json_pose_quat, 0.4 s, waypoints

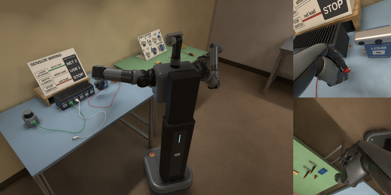R 540 -451 220, 68 69 -27, -27 -11 -96, 26, tips 17 25 124, 25 68 125, 6 68 125, -13 41 66. L 469 517 86, 5 -16 -99, -35 -93 13, 6, tips 17 -34 124, 24 -57 125, 6 -56 124, -14 -42 56. Base. Camera -1068 467 1091, 78 -19 -60, -23 -97 0
{"right": {"position": [0.540, -0.451, 0.220], "rotation": [0.572, -0.718, 0.346, -0.195], "gripper": 0.026, "thumb": [0.017, 0.025, 0.124], "index": [0.025, 0.068, 0.125], "middle": [0.006, 0.068, 0.125], "ring": [-0.013, 0.041, 0.066]}, "left": {"position": [0.469, 0.517, 0.086], "rotation": [0.073, 0.981, -0.178, 0.038], "gripper": 0.006, "thumb": [0.017, -0.034, 0.124], "index": [0.024, -0.057, 0.125], "middle": [0.006, -0.056, 0.124], "ring": [-0.014, -0.042, 0.056]}, "base": [0.000, 0.000, 0.000]}

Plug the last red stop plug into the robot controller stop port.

{"right": {"ring": [-0.013, 0.041, 0.067]}, "left": {"position": [0.413, 0.568, 0.086], "rotation": [0.101, 0.992, 0.063, 0.051], "gripper": 0.000, "thumb": [0.019, -0.052, 0.117], "index": [0.023, -0.049, 0.121], "middle": [0.006, -0.047, 0.120], "ring": [-0.013, -0.042, 0.056]}, "base": [0.000, 0.000, -0.001]}
